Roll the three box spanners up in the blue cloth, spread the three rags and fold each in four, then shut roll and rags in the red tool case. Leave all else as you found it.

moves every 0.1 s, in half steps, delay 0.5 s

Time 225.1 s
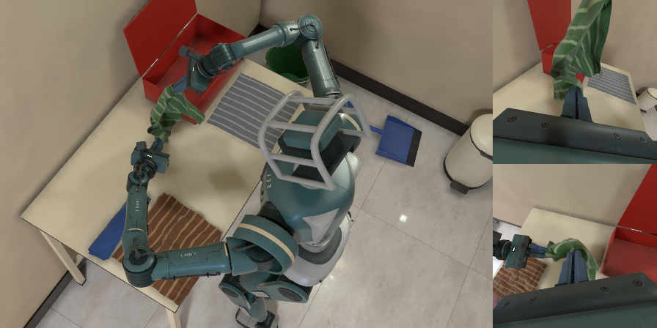C562 R469854508436576498498500600002e569824543 L458891479524537590597500474002e457847360

R506512513501474498500 L492478490486506507500
R504512512501472498500 L492478487486506507500
R504512512502472497500 L490480486484506506500
R507512512502472497500 L490478489484508506500
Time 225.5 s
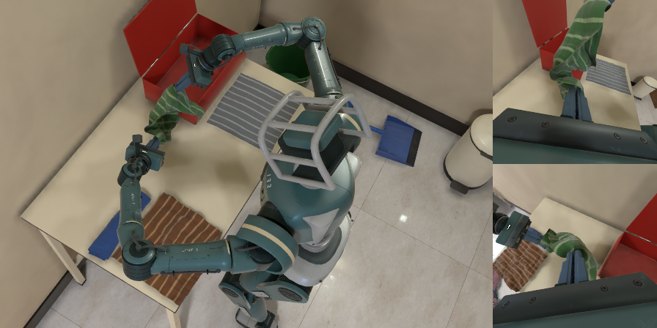C562 R471856510438577484476501597002e572828545 L456886476528546584595501468002e457837361

R507512512501472498500 L490478489484508506500
R506512513501472498500 L489478488486506507500
R506512513501472498500e489506498 L492478487487506506500
R506512513501472498500e488502497 L492478487485506505500e512466515
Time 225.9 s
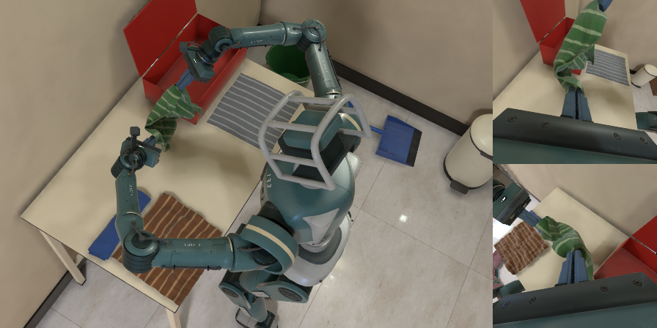C562 R472859513443578473457500590002e573832546 L454881473528557577593502464002e459827363

R507512514501472498500 L492480487484506506500
R507512514501474498500 L489478488486506507500
R507512514504474498500 L490478486486506507500
R507512514504472498500 L490478486484506506500
